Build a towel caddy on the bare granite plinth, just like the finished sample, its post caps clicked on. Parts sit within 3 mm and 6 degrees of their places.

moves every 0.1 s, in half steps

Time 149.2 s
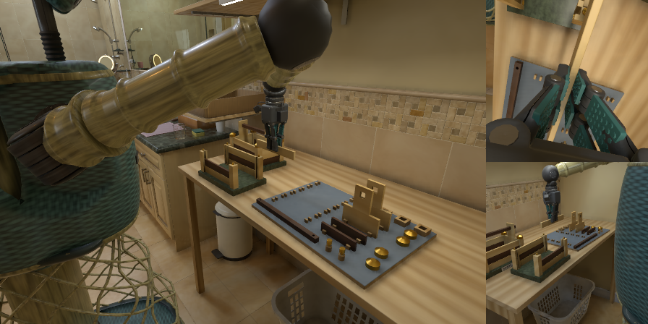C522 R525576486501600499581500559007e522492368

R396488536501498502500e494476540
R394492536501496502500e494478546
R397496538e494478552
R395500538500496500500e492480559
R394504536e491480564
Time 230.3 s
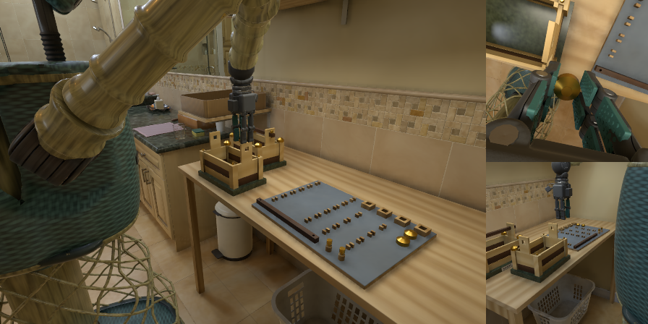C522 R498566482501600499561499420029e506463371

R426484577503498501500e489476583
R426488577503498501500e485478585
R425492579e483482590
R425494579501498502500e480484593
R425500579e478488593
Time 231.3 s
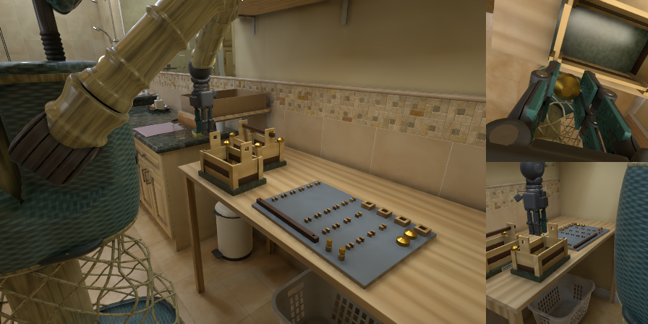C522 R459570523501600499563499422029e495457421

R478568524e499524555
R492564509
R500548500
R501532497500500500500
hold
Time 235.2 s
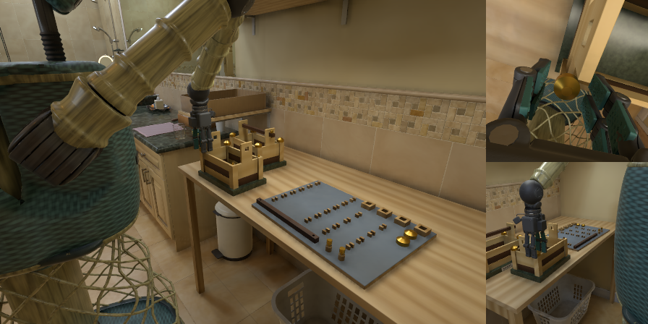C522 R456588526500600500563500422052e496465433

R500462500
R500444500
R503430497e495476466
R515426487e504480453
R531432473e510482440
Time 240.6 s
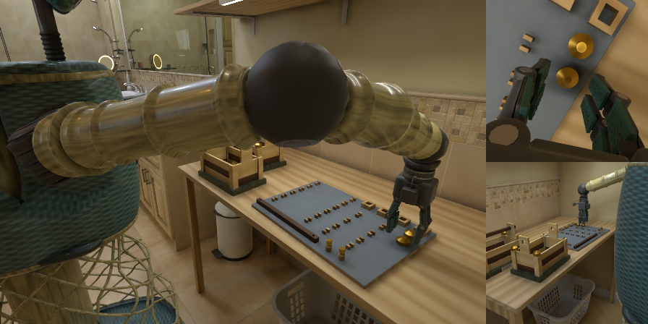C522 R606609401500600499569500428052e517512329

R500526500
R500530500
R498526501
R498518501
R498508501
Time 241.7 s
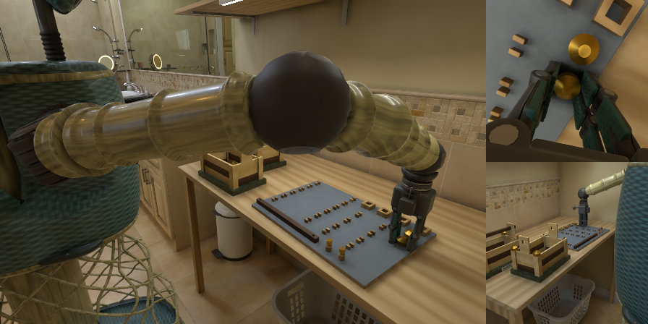C522 R606616401500600500569500428029e518514330

hold
hold
R500496500
R500484500e499500496
R499468503e496494495
R490458509e492482494
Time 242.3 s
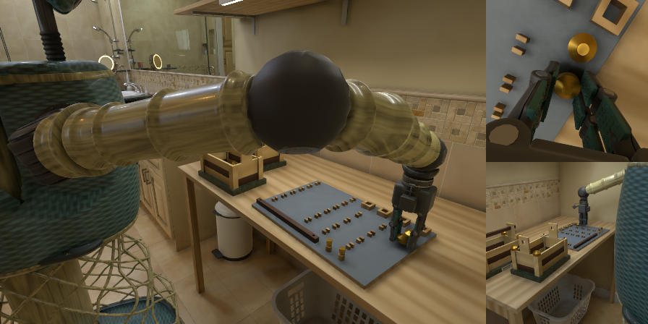C522 R606612401499600500569500428029e518514329

R481450519e493476498
R466446536498502501500e492470501
R452444553
R441448565
R435448572e493464511
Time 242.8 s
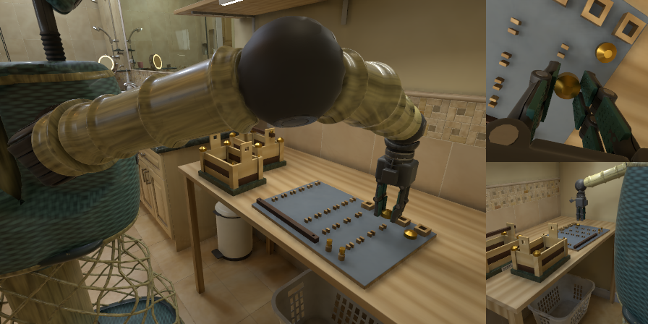C522 R596599412500600499568499427029e515504330

R434452574501502502500e494466514
R434454574e495466518
R434458574501502502500e497468522
R432458575e498466526
R432460577500502500500e499466530
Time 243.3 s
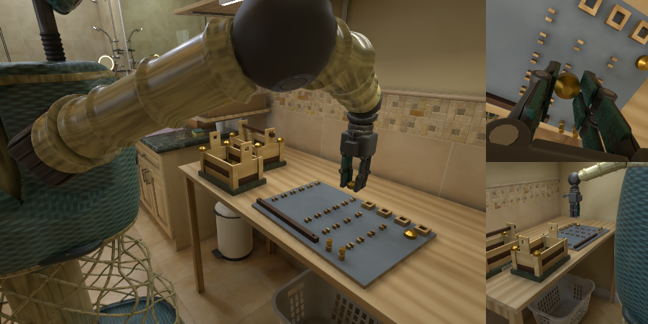C522 R578586432500600499567499426029e514495335

R432462577e500468534
R432464577501502502500e500468538
R432466575e498466540
R430466575501502502500e499468542
R430468577500502500500e500468546
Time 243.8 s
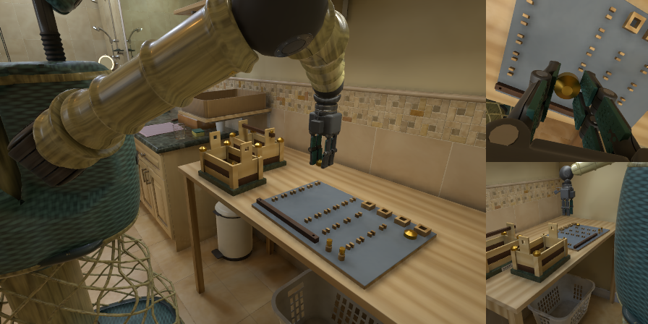C522 R560577452500600499566499425029e514486346

R430472577e500470551
R430472577501502502500e498470553
R430472577e497470556
R430476577500502500500e498470559
R429480578500502500500e497472562
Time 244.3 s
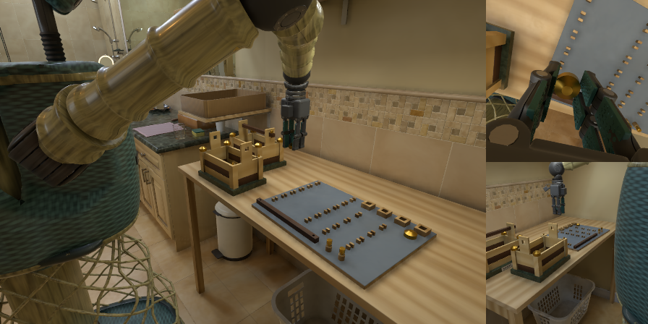C522 R543570471500600499565499424029e513477362

R429482578e496474564
R429488578503502501500e495478569
R431494579502502499500e496480571
R430506577500502500500e497486575
R436518569e498494572
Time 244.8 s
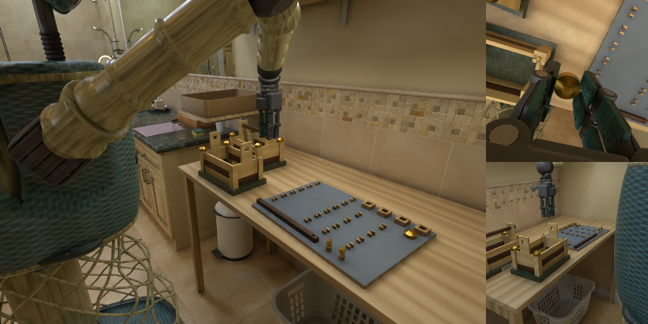C522 R522567495500600499563499422029e512471381

R451534551e502506558
R471548533e507514542
R486560515e513522527
R496560506e514524517
R500548500
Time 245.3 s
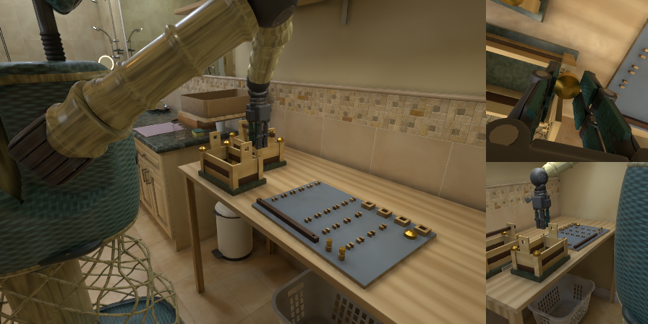C522 R514581503500600499563499422029e514475393

R500530500
R499514498
R500504500
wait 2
R500500500
R500504500
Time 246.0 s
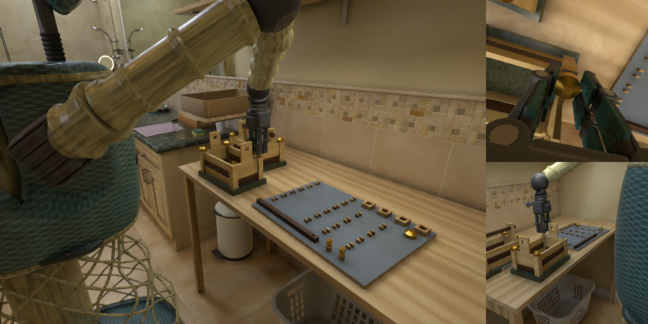C522 R514585503500600499563499422029e515476394

R500508500
R501510502
R501510502
R500510500
R500510500
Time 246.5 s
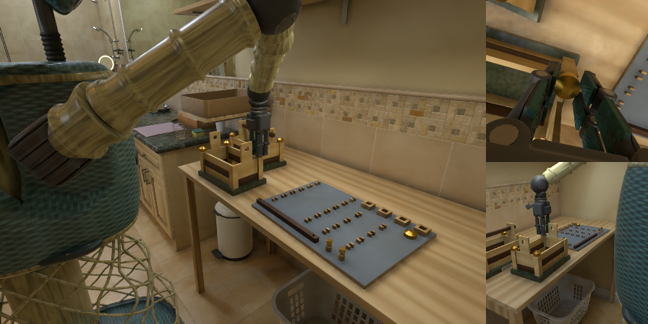C522 R515588503500600499563499422029e515477395

R498512501
R498512501e506510500
R498514501
R500518500
R500522500
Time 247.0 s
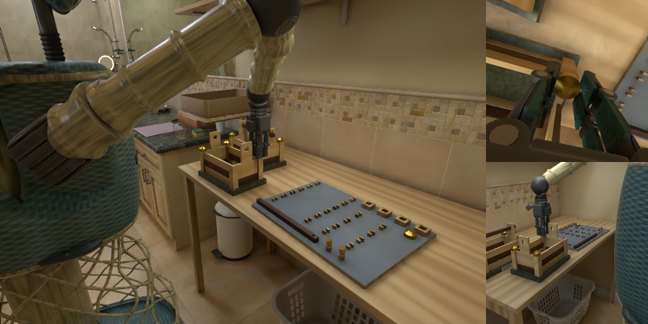C522 R515589503500600499563499422029e516478395

R500528500
R503502501500500500500
R500500500
hold
hold
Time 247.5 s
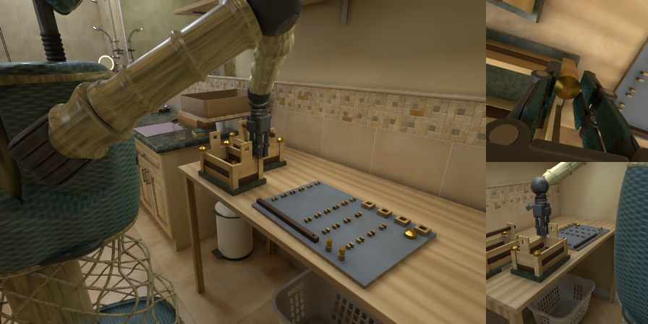C522 R515589503500600499563499422029e516478395

hold
hold
R500498500500500500523
hold
R498500501501500502500
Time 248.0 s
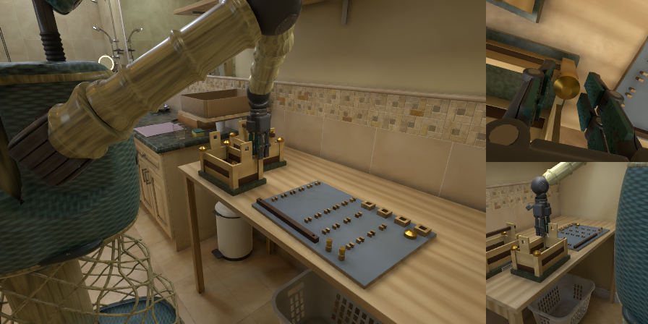C522 R515589503501600499563499422041e516477395

hold
hold
R500488500
R500472500
R500452500e491482486
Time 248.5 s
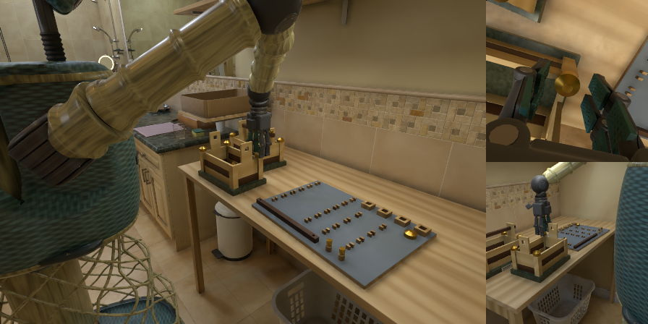C522 R515587503500600500563500422052e515476394

R500434500e488476483
R508426491e485474473
R520428479e486478463
R542442461e493488447
R563462442500502500500e500500435
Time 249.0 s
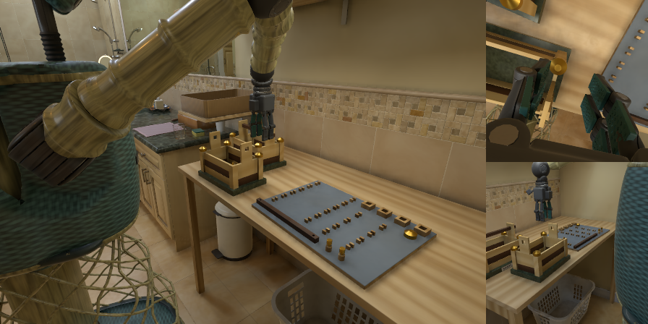C522 R517570500500600500563500422052e512471385

R577482427e504510427
R582496423498502501500e506518429
R580504424497504499500e508524432
R581514425
R580520424500502500500
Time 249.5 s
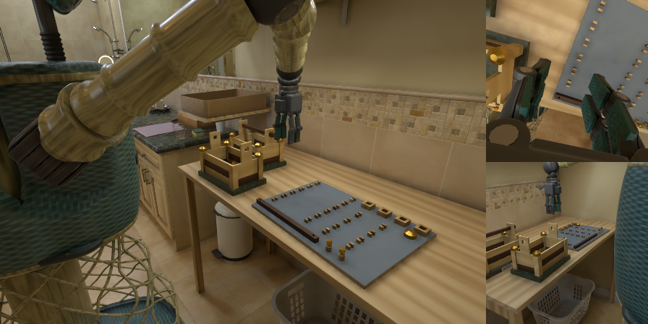C522 R541568478500600499561500421052e513476366

R581522425500502500500e507530443
R579524426e508534447
R579528426499502498500e505532452
R579530426499504498500e504530454
R577532427e504532461
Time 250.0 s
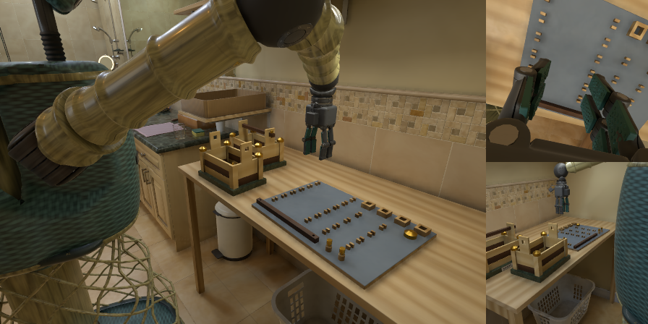C522 R563575457499600500559500419052e515485351

R577534427e505532465
R578534429499502498500e506534467
R578534429499504498500e505534471
R577538427e507536475
R576540429e508536480
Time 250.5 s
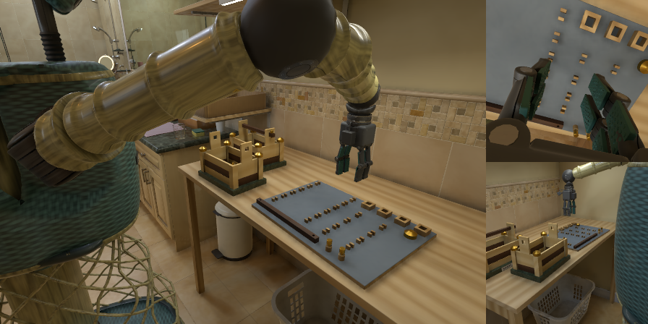C522 R584584437499600499557500418052e516494342

R574542430499502498500e509536482
R576542429499504498500e508536487
R575542432e512540492
R573546432
R568546436499502498500
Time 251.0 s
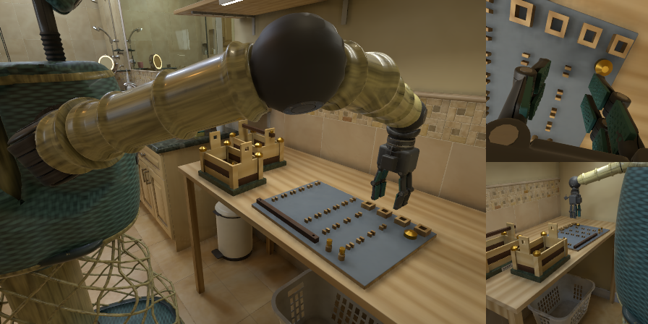C522 R602595420499600499556500417052e519505339

R557544448
R543538463
R526534477
R511526490e506520500
R501518497
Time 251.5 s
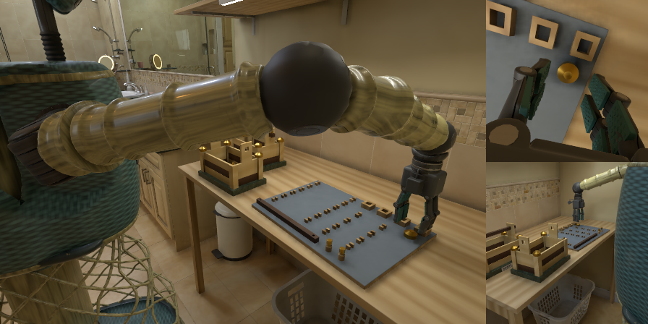C522 R614607408499600499555500417052e522512340

R501506502
hold
R499498503
hold
R498504501
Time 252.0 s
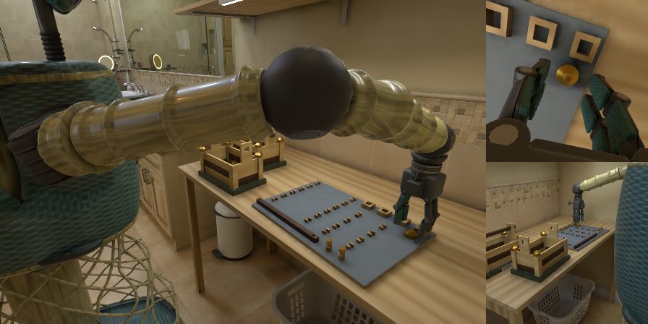C522 R614608408500600499555500417052e522513340

R499514503
R499524503
R501530502
R500528500
R498520501
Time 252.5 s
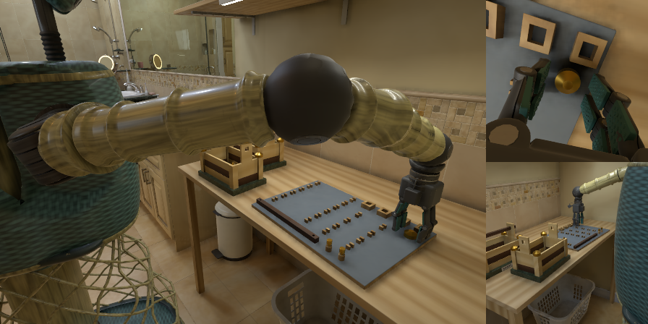C522 R614614408500600499555500417052e523515341

R498510501
hold
hold
R500498500500500500460
R500498500500500500460
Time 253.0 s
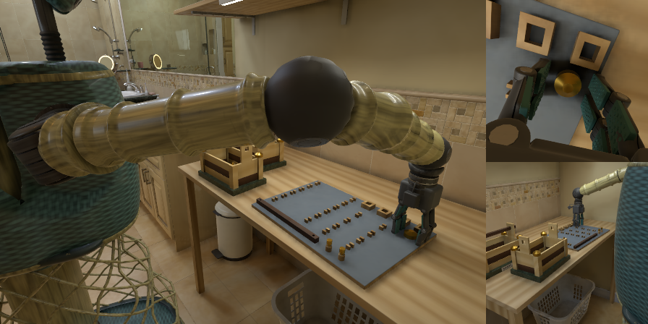C522 R614616408500600499555500417052e523516341

R499500503500500500460
R499500503500500500462
hold
R498490501
R498474501e496494493
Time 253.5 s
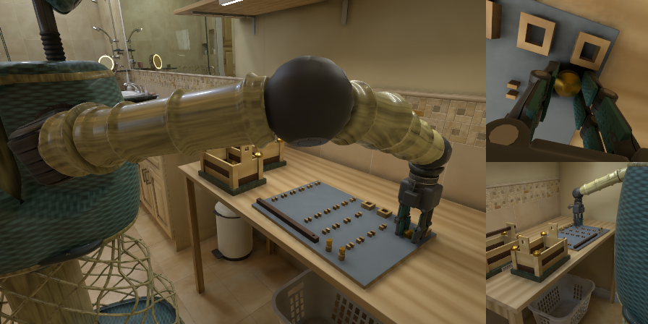C522 R614615408500600499555500417030e523515341

R495462504e492488490
R486458509
R467456521
R442454536
R426448545e482460483
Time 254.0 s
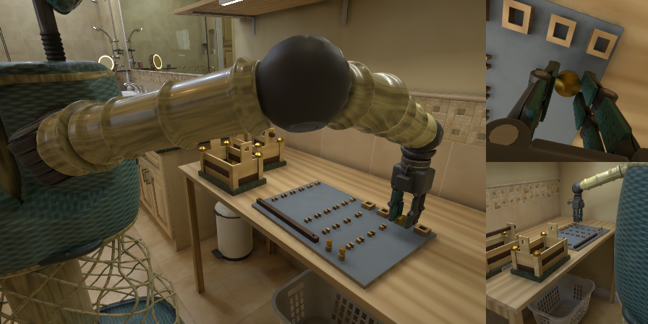C522 R607604412500600499555499417030e520508338

R415446551501498502500e479460481
R412450552501496502500e481462485
R408452555e480458492
R408454555e484462495
R408454555499498503500e485464499
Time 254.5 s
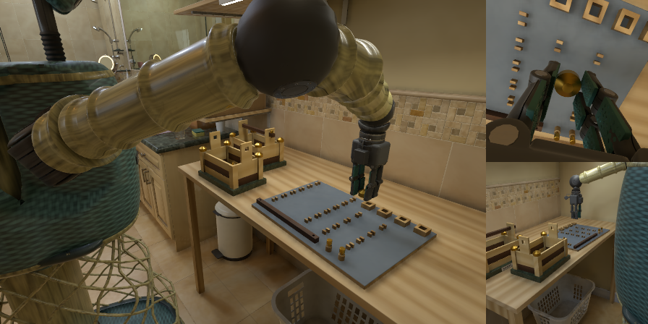C522 R584591426501600499557499418030e514497334

R408456555e486466502
R407458556501498502500
R407460556501496502500
R407460556e488464514
R405462558e491468518
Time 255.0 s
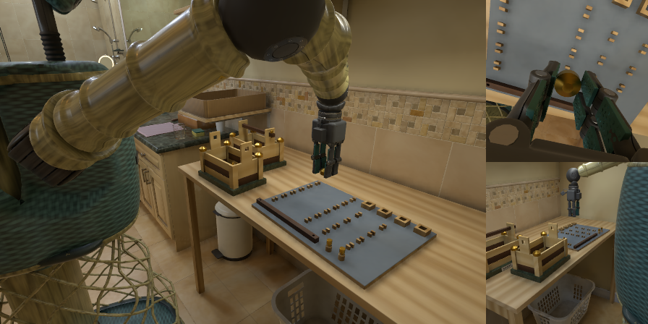C522 R559580441501600499559499419030e510487336

R405464558501498502500e492466521
R407466556e492464528
R405468556501498502500e492464532
R405470558501496502500e493466536
R405470558e493464542
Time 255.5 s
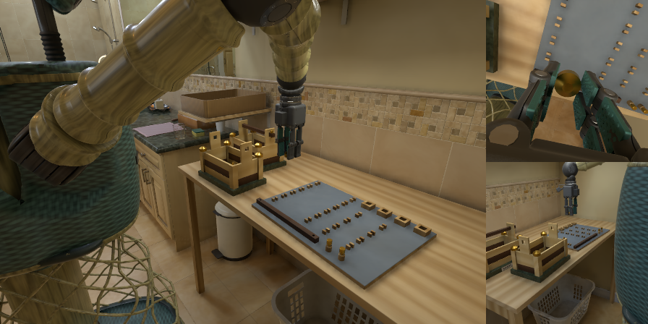C522 R534571456500600499560499420030e508477344

R403474559e494466546
R403478559501498502500e493466551
R403482559e493466557
R403488559500498500500e493468561
R403498559500496500500e494470567
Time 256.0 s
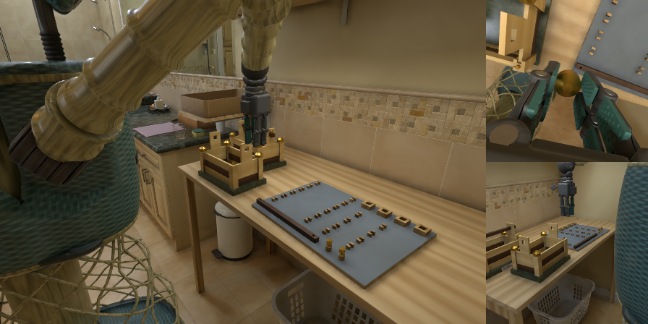C522 R508565472501600499562499421030e506467358

R405510558e496474573
R421528549e501486569
R440548536e510500562
R465562522e515514548
R486568509e519520534
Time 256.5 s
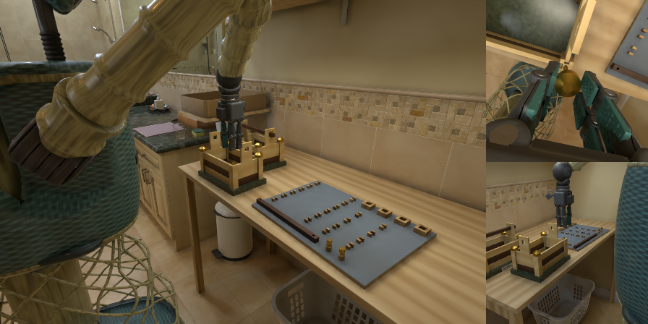C522 R490575483501600499563499422030e507464376

R496560501e518522524
R500542500
R500522500
R500508500
hold
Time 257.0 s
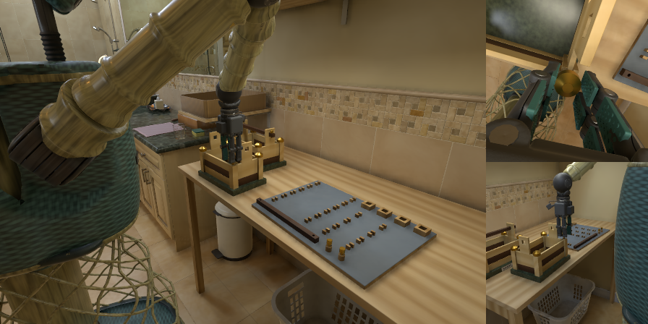C522 R489585483500600499563499422030e509467380

hold
hold
R500502500
R500506500
R500510500
R501512502
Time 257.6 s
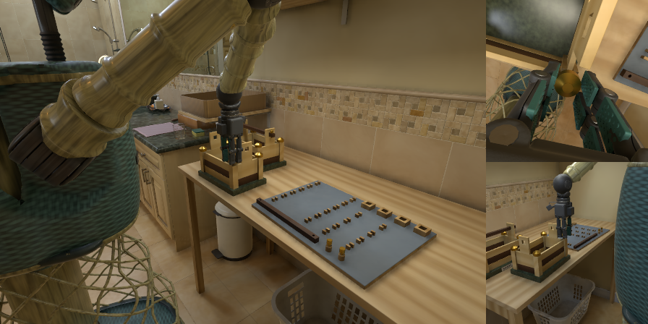C522 R489587483500600499563499422030e510468381

R499512503
R498510501
R500510500
R500510500
R500510500
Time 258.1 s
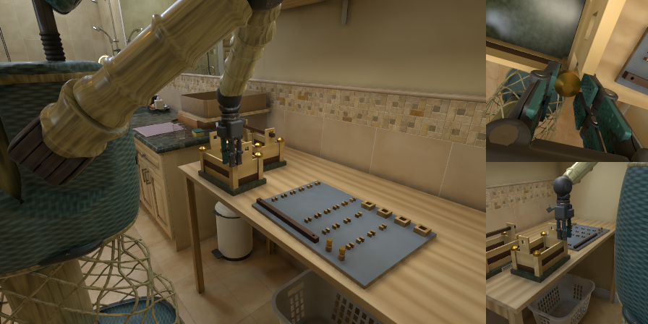C522 R489589483501600499563499422030e510468382

R499516498e509514501
R500520500e511516503
R500524500e509514508
R498526501e509512510
R498528501e511514507
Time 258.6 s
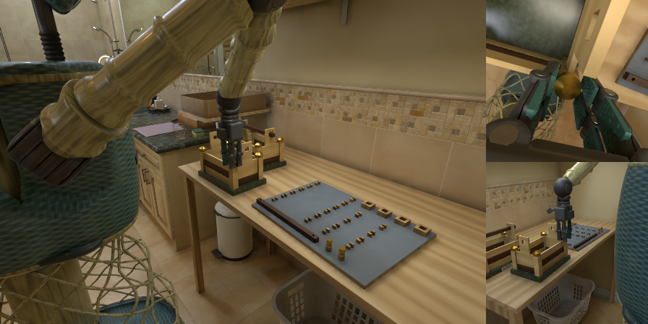C522 R489590483501600499563499422030e511469383

R499526498e508514506
R500500500500500500500
R500500500498500501500
hold
hold
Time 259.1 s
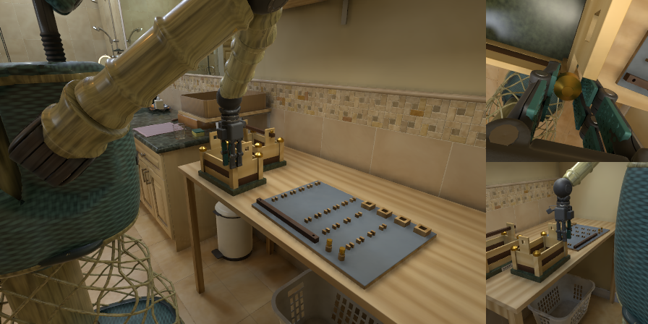C522 R490590483501600500563499422029e511470383

hold
hold
hold
R499500498498500501513
R499500498499500503500
